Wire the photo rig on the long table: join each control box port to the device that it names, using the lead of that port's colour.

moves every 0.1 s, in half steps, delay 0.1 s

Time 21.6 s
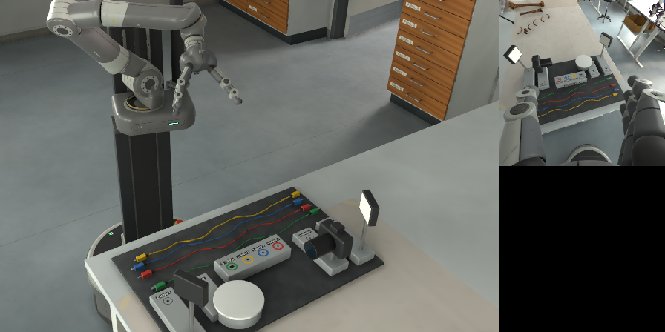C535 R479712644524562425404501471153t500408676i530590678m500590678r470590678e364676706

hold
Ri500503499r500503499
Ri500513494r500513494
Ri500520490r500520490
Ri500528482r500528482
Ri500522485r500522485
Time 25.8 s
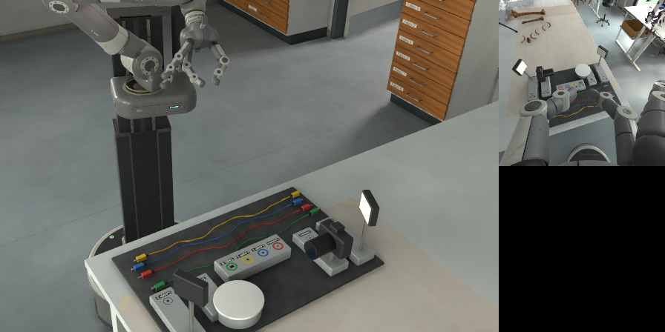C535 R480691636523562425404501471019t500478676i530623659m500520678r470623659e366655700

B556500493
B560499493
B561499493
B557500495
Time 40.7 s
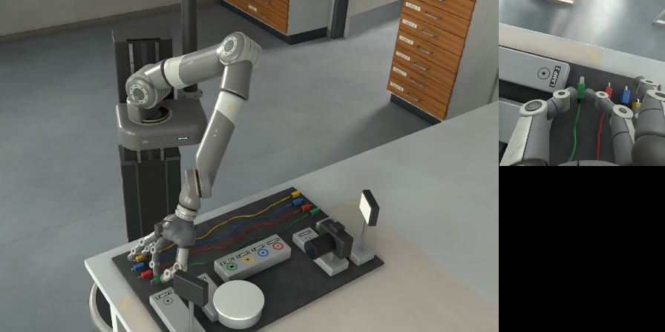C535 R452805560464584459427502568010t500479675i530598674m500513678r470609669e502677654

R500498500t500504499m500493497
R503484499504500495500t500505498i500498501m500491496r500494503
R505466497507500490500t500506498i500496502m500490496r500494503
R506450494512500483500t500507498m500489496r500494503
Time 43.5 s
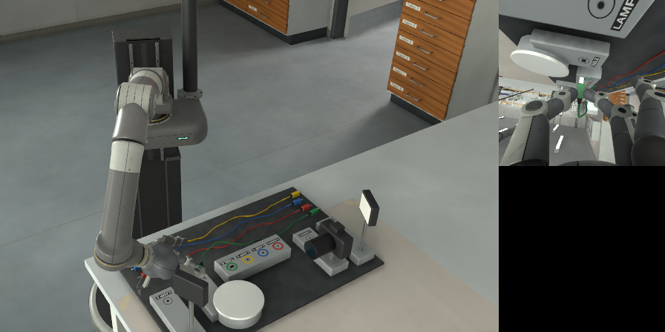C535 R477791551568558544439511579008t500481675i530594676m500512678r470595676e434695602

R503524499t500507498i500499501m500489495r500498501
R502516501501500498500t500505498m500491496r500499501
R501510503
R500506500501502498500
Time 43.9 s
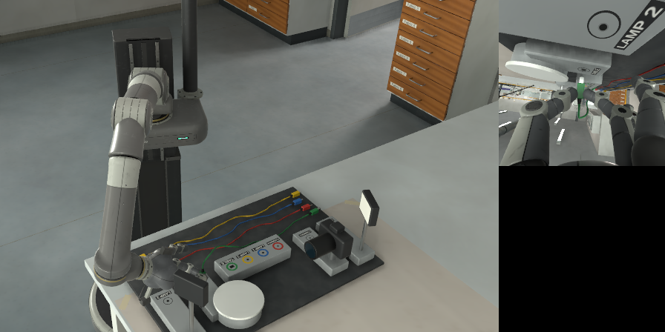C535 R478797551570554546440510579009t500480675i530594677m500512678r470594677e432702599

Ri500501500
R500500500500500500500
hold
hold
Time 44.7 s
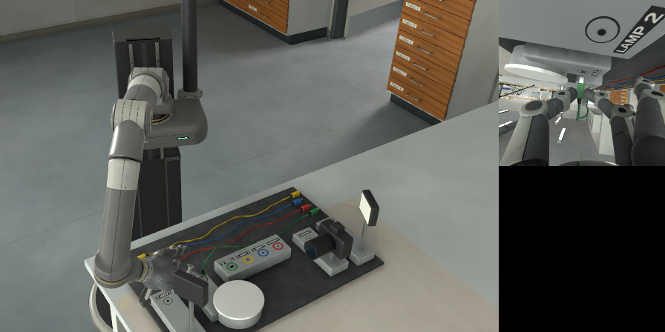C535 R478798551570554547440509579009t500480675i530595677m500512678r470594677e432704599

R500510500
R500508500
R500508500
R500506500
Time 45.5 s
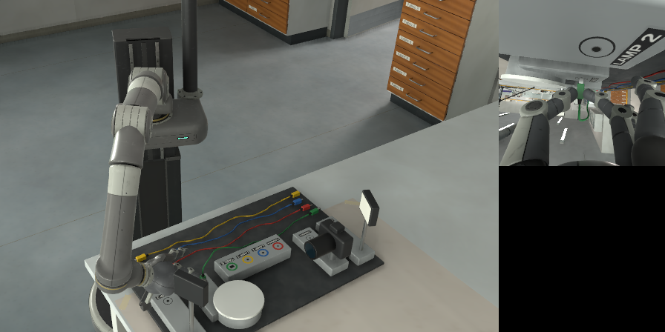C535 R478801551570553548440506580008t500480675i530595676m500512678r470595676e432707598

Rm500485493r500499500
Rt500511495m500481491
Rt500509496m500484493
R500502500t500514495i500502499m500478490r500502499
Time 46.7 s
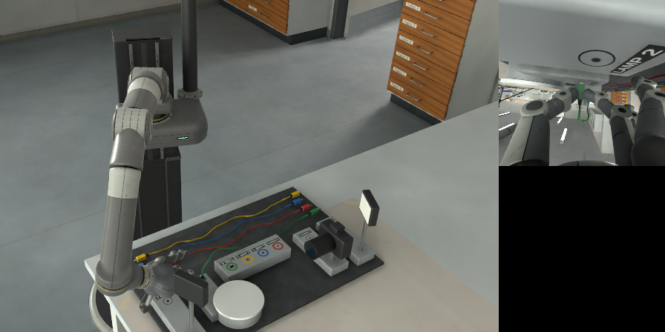C535 R478803551570553548441507580006t500482675i530595676m500511677r470595676e432709598

R503514503
hold
R503514503
R503512503
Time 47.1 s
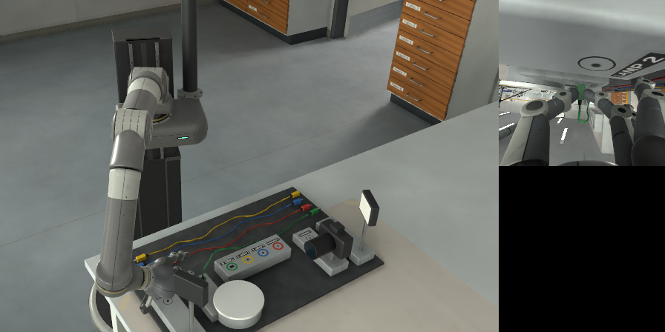C535 R478804551570553548441507580006t500482674i530595677m500511677r470594676e432710598

R501506503
R501500503
R502498501
R500498500
R500498500500500500500
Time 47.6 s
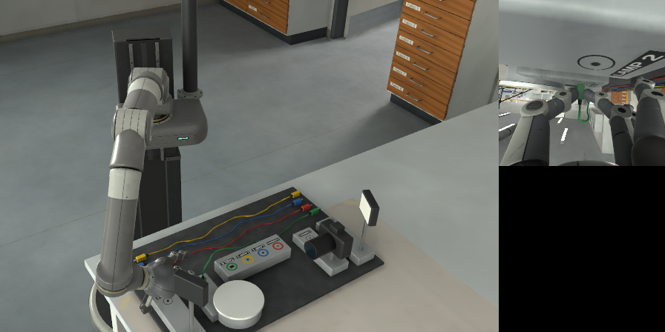C535 R478804551570553548441506580006t500482674i530595677m500511677r470594676e432709598

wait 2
Rt500519492m500470484
Rt500499500m500499500
Rt500498500m500501500
Rt500498500m500502500
Rt500497499m500503499
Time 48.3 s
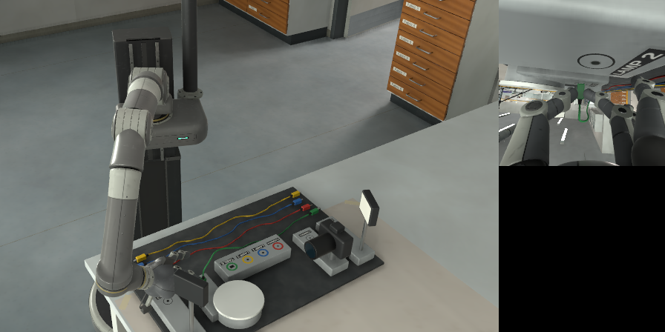C535 R478804551570553548441506580010t500480675i530595677m500513678r470594676e432709598

Rt500494500i500508496m500509500r500509496
Rt500492501i500517491m500510500r500516491
Rt500495501i500521487m500507500r500517491
Rt500499501i500519487m500503500r500516490
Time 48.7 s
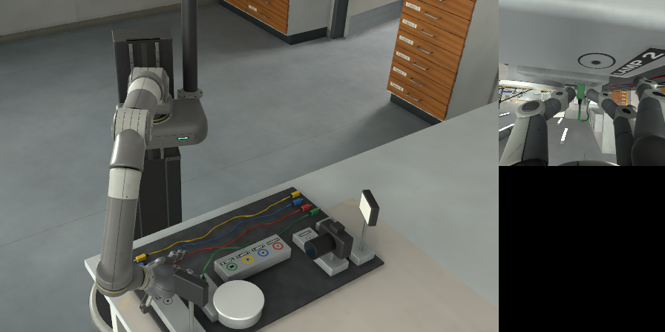C535 R478804551570553548441506580022t500475675i530602673m500520678r470601673e432709598

Rr500513491
R496498499i500509492r500512491
R491494495i500505496
R483488488i500505496r500505496
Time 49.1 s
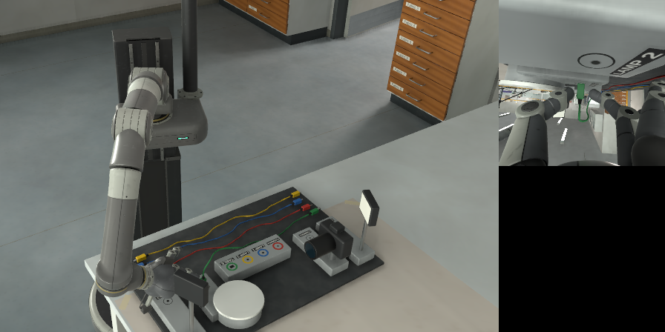C535 R478804551570553548441506580026t500474676i530620661m500523678r470620661e432709598

R474484483
R464478480
R452472478
R444468480
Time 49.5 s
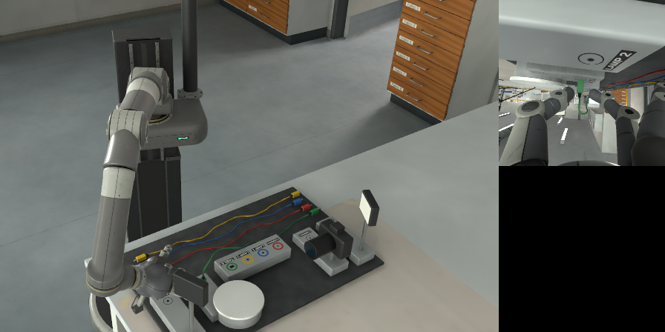C535 R472800547570553548441506580026t500474676i530624658m500523678r470625657e428710598

R438466484
R434464489
R434462489
R442458490
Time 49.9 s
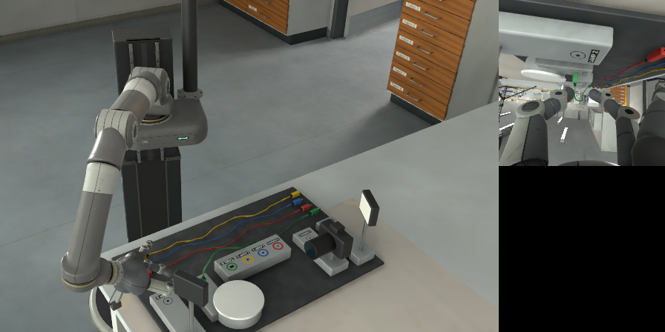C535 R459792543570553548441506580026t500474676i530624657m500523678r470625657e420711598

R456454492
R470460495
R482472496
R492484498
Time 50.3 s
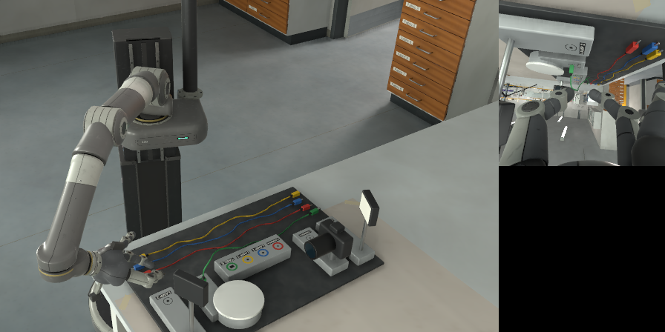C535 R448783541570553547441506580026t500474676i530625657m500523678r470625657e413709599

R496492499
hold
hold
hold
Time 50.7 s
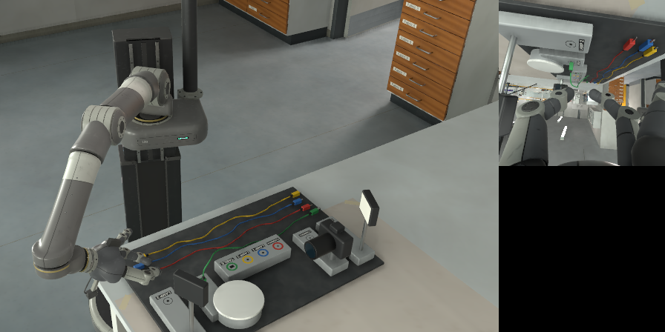C535 R447781541570553548441506580026t500474676i530625657m500523678r470625657e412709599

R505486512499500502500
R507470525496500505500t500506499i500498502m500492498r500499501
R512454540495500509500t500502500i500500499m500498500r500500499
R521446551495500509500t500508498i500498502m500489497r500498501
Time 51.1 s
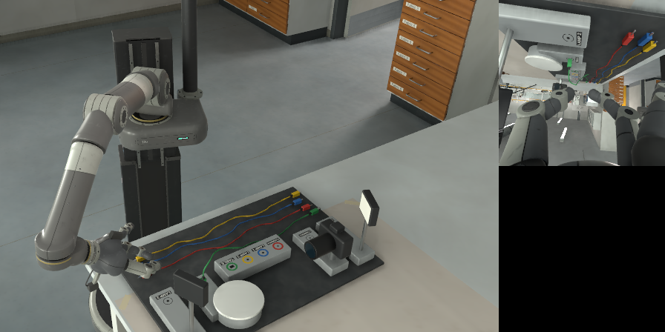C535 R448777545569556547441506580021t500476676i530624658m500520677r470624657e414701601

R537450560494502511500t500500501i500501499m500502501r500501499e545380548
R556460568494502511500i500504496r500505496e554388555
R572476570494500511500t500497501i500503497r500505496
R580490564495498509500i500503497r500503497
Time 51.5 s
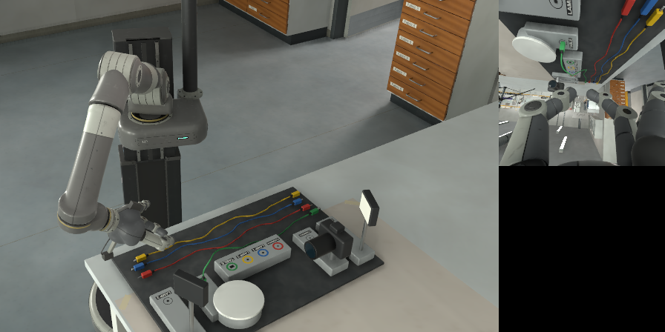C535 R458767558565563543442505581019t500478676i530623659m500519677r470623658e424675611

R584498559496498507500
R582500558498500508500r500501499
R582500560498500508500r500504497
R584500559496500507500
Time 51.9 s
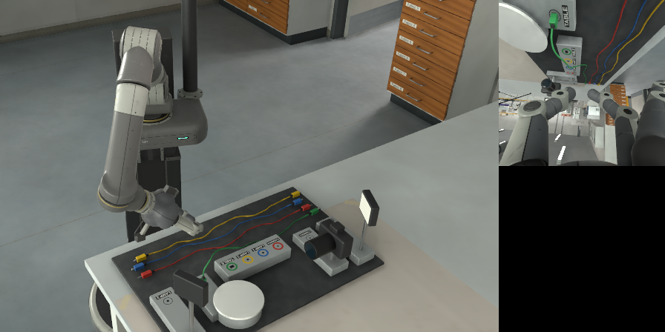C535 R476767572561568541442505581021t500476676i530622659m500521678r470622660e437662622

R584500559496502507500r500502498
R584500559496500507500
R583498561496500507500
R582500560496502507500
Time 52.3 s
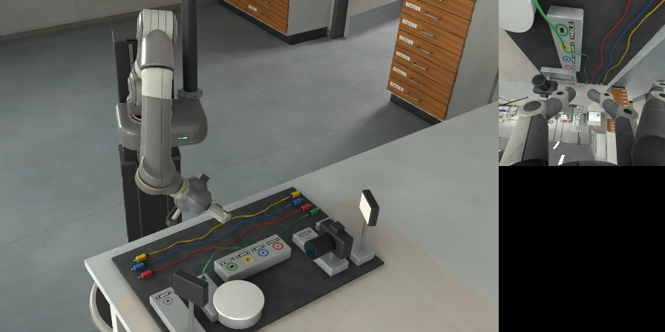C535 R495767585558572538442505581021t500476676i530622659m500521678r470625656e446653632

R581500562496500507500
R580500564496500507500
R580502566496502505500
R577502567496502505500
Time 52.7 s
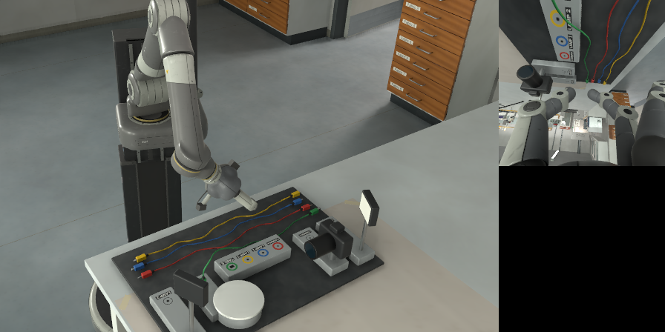C535 R513767600555576535442504581021t500476676i530622659m500521678r470625657e453647643

R575502566496500505500
R577502567498500508500
R577502567496500507500
R577502567496500505500
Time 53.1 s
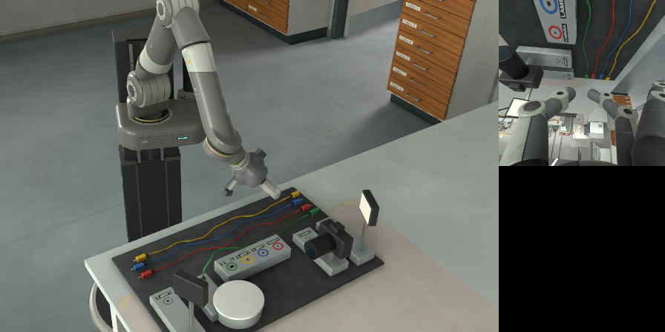C535 R530768615551580533442503582021t500476676i530622659m500521678r470625657e459644652

R575502566496502505500
R575504566496502505500
R573512566496500505500
R569524560496500505500
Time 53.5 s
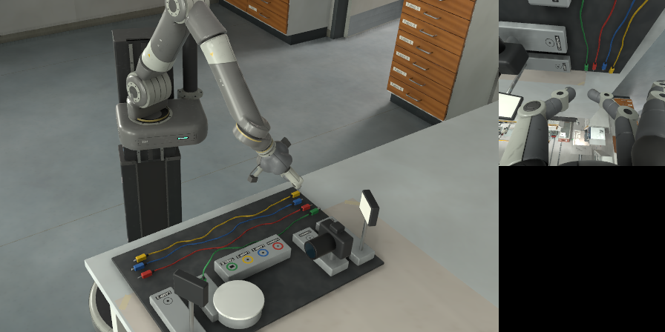C535 R547769630548583530443503582021t500476676i530622659m500521678r470625657e464643659

R559540551496502505500
R546554540497502503500
R533564529497500501500
R521570519497500501500
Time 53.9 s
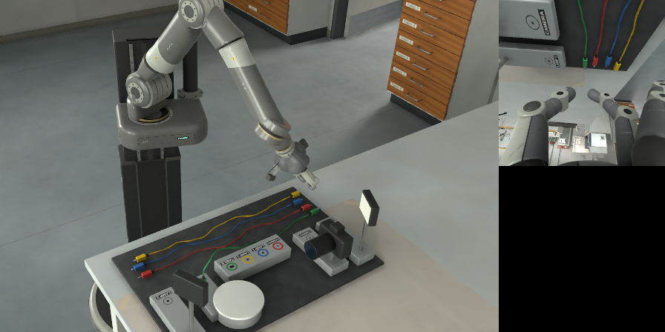C535 R559779641545585528443503582021t500476676i530622659m500521678r470625657e474647661

R517574514
R513572511499500502500
R510564509
R508554509
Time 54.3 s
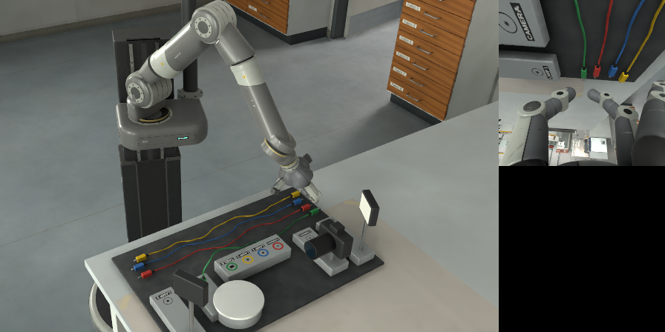C535 R563796644543586527443503582021t500476676i530622659m500521678r470625657e483655656

R504540506498502499500
R503528503
R501518503
R502510501
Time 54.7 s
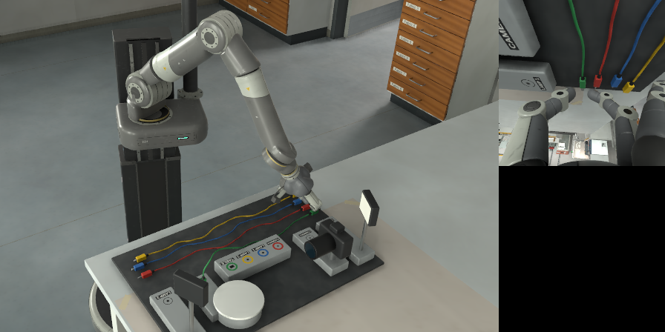C535 R564804645543586526443503582021t500476676i530622659m500521678r470625657e488661653

R500504500499500502500
hold
hold
R500500500
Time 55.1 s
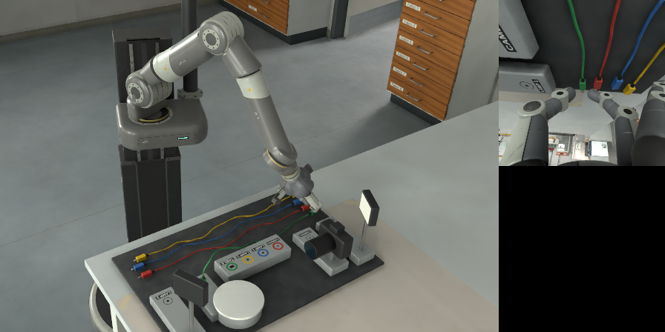C535 R565805645543587526443503582021t500476676i530622659m500521678r470625657e488662653

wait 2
R494502513505500504500
R488504524512500508500
R483506532518500510500
R480508536519502512500
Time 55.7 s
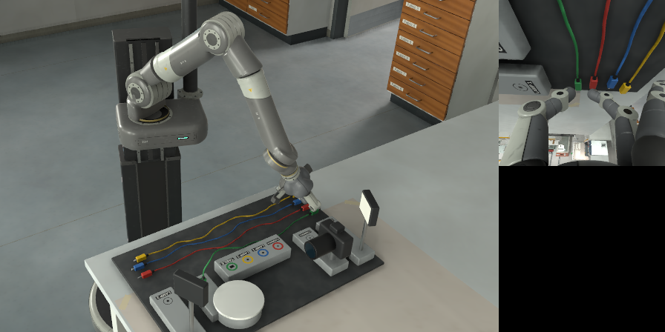C535 R563806648540587530443498582021t500476676i530622659m500521678r470625657e489662653

R486512523513502511500
R495514509
R499514502502498501500
R500510500
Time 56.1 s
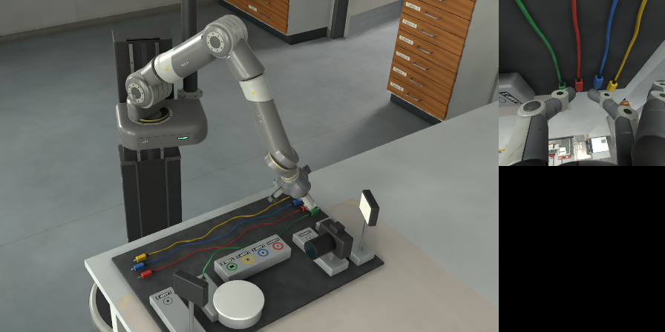C535 R560808653535586538445486582021t500476676i530622659m500521678r470625657e492664653

hold
hold
R499500502
R497500503
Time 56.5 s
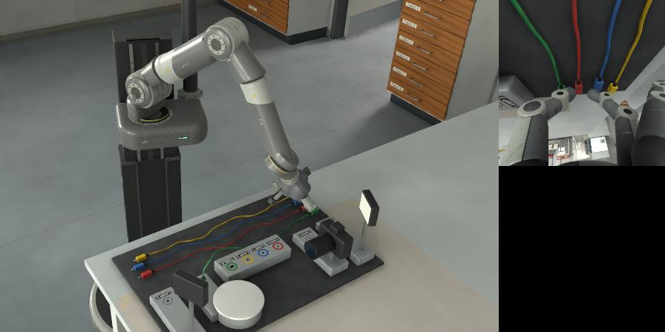C535 R560809653535586538444486582021t500477676i530622659m500521678r470625657e492666652

R496500507
R493500510
R491500514
R492498512
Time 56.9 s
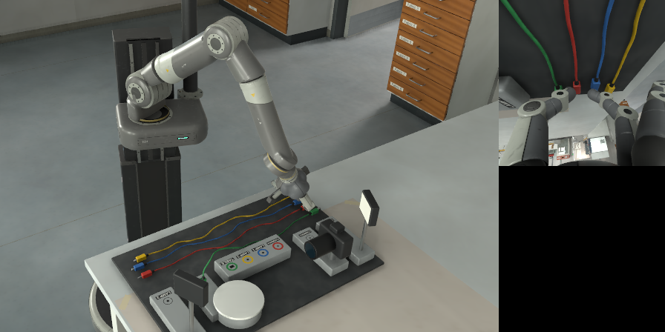C535 R559810655535586538444486582021t500477676i530622659m500521678r470625657e492665653

R496490507
R500484500
R509484486495498496500
R517486474490498493500
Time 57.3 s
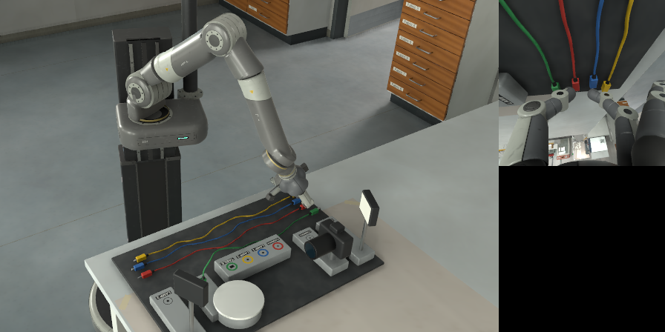C535 R559807655535586538444487582021t500477676i530622659m500521678r470625657e491663654

R521490467488496492500
R522494465486496491500
R518498470488496492500
R513498479492498493500
